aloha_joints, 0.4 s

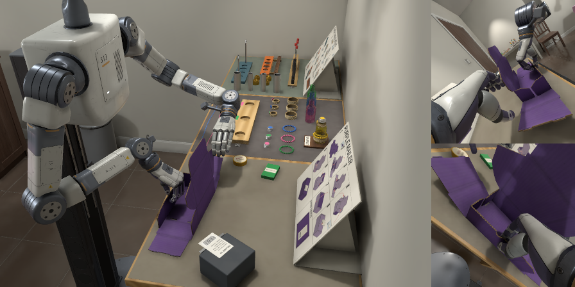R joints -14 14 -53 120 -27 -77 48, 279 -11 870, -7 0 -100, 99 11 -7, 0, tips 14 38 123, 17 51 124, 4 49 122, -12 46 120, -28 51 109. L joints 10 46 -30 93 114 -67 -90, 406 168 945, -1 -50 -87, 2 87 -50, 63, tips 15 -8 125, 21 -86 125, 4 -86 125, -12 -87 122, -27 -89 109. Torso joints 861. Base. Camera 674 -1061 1765, -19 83 -53, 98 20 -3
[0.178, 0.806, -0.516, 1.630, 1.990, -1.162, -1.569, 0.66, 0.015, -0.008, 0.125, 0.021, -0.086, 0.125, 0.004, -0.086, 0.125, -0.012, -0.087, 0.122, -0.027, -0.089, 0.109, -0.243, 0.248, -0.918, 2.092, -0.468, -1.347, 0.830, 0.00, 0.014, 0.038, 0.123, 0.017, 0.051, 0.124, 0.004, 0.049, 0.122, -0.012, 0.046, 0.120, -0.028, 0.051, 0.109, 0.861, 0.000, 0.000, 0.000]

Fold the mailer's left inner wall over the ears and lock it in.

[0.142, 0.824, -0.504, 1.668, 1.996, -1.148, -1.568, 0.66, 0.015, -0.007, 0.125, 0.021, -0.086, 0.125, 0.004, -0.086, 0.125, -0.012, -0.087, 0.122, -0.027, -0.089, 0.109, -0.241, 0.247, -0.917, 2.078, -0.467, -1.340, 0.833, 0.00, 0.014, 0.059, 0.114, 0.020, 0.036, 0.118, 0.004, 0.047, 0.121, -0.012, 0.045, 0.120, -0.028, 0.051, 0.109, 0.860, 0.000, 0.000, 0.000]
